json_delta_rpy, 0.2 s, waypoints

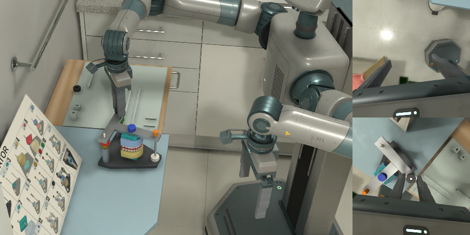R 638 -31 142, 0 0 -100, 21 -98 0, 36. L 355 487 254, 0 0 -100, 0 -100 0, 128. Base. Camera 757 1380 1319, -16 -74 -65, -98 19 3

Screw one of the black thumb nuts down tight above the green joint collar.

{"right": {"position": {"x": 0.2, "y": 0.5, "z": 0.0}, "rotation": {"roll": 0.0, "pitch": 0.1, "yaw": 17.0}}, "left": {"position": {"x": -0.1, "y": -0.1, "z": 0.1}, "rotation": {"roll": 0.1, "pitch": -0.1, "yaw": 0.0}}, "base": {"forward": 0.1, "left": -0.1, "turn_left": 0.0}}
